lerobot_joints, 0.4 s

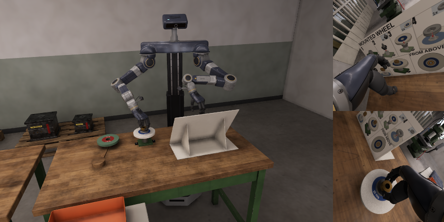R joints 67 56 -92 88 78 -57 -40, 480 -217 122, -1 -1 -100, 57 82 -1, 31, tips 15 24 124, 24 71 125, 6 70 125, -10 41 57, -21 41 52. L joints 36 64 -99 119 30 -113 115, 403 151 202, 0 0 -100, -76 -65 0, 66, tips 15 -6 124, 24 -87 125, 6 -87 125, -9 -40 66, -21 -39 59. Torso joints 744. Base. Camera 1797 11 782, -92 -5 -38, -4 100 -3
{"right_j1.pos": 67.4, "right_j2.pos": 55.5, "right_j3.pos": -92.3, "right_j4.pos": 88.5, "right_j5.pos": 77.7, "right_j6.pos": -57.5, "right_j7.pos": -39.6, "right_grip.pos": 32, "right_thumb_x.pos": 15.1, "right_thumb_y.pos": 24.4, "right_thumb_z.pos": 123.9, "right_index_x.pos": 23.8, "right_index_y.pos": 70.8, "right_index_z.pos": 124.9, "right_middle_x.pos": 6.0, "right_middle_y.pos": 69.9, "right_middle_z.pos": 125.0, "right_ring_x.pos": -9.6, "right_ring_y.pos": 40.8, "right_ring_z.pos": 57.3, "right_little_x.pos": -21.5, "right_little_y.pos": 40.9, "right_little_z.pos": 52.0, "left_j1.pos": 36.5, "left_j2.pos": 64.0, "left_j3.pos": -99.3, "left_j4.pos": 118.5, "left_j5.pos": 29.7, "left_j6.pos": -113.4, "left_j7.pos": 115.0, "left_grip.pos": 68, "left_thumb_x.pos": 14.6, "left_thumb_y.pos": -6.5, "left_thumb_z.pos": 124.4, "left_index_x.pos": 23.6, "left_index_y.pos": -87.3, "left_index_z.pos": 125.2, "left_middle_x.pos": 6.2, "left_middle_y.pos": -86.9, "left_middle_z.pos": 125.3, "left_ring_x.pos": -9.4, "left_ring_y.pos": -40.0, "left_ring_z.pos": 65.7, "left_little_x.pos": -21.2, "left_little_y.pos": -38.9, "left_little_z.pos": 59.2, "t1.pos": 743.9, "forward.pos": 0.0, "left.pos": 0.0, "turn_left.pos": 0.0}

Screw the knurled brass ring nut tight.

{"right_j1.pos": 73.2, "right_j2.pos": 41.9, "right_j3.pos": -95.2, "right_j4.pos": 103.3, "right_j5.pos": 29.3, "right_j6.pos": -61.7, "right_j7.pos": 21.1, "right_grip.pos": 17, "right_thumb_x.pos": 17.8, "right_thumb_y.pos": 43.2, "right_thumb_z.pos": 118.8, "right_index_x.pos": 22.8, "right_index_y.pos": 60.7, "right_index_z.pos": 122.9, "right_middle_x.pos": 5.5, "right_middle_y.pos": 59.7, "right_middle_z.pos": 121.9, "right_ring_x.pos": -10.6, "right_ring_y.pos": 41.7, "right_ring_z.pos": 56.6, "right_little_x.pos": -21.3, "right_little_y.pos": 41.3, "right_little_z.pos": 51.5, "left_j1.pos": 36.5, "left_j2.pos": 64.0, "left_j3.pos": -99.3, "left_j4.pos": 118.4, "left_j5.pos": 29.7, "left_j6.pos": -113.4, "left_j7.pos": 115.0, "left_grip.pos": 69, "left_thumb_x.pos": 14.7, "left_thumb_y.pos": -6.3, "left_thumb_z.pos": 124.4, "left_index_x.pos": 23.6, "left_index_y.pos": -87.5, "left_index_z.pos": 125.2, "left_middle_x.pos": 6.2, "left_middle_y.pos": -87.1, "left_middle_z.pos": 125.3, "left_ring_x.pos": -9.4, "left_ring_y.pos": -40.2, "left_ring_z.pos": 65.8, "left_little_x.pos": -20.8, "left_little_y.pos": -38.9, "left_little_z.pos": 58.6, "t1.pos": 743.9, "forward.pos": -0.1, "left.pos": 0.1, "turn_left.pos": 0.0}
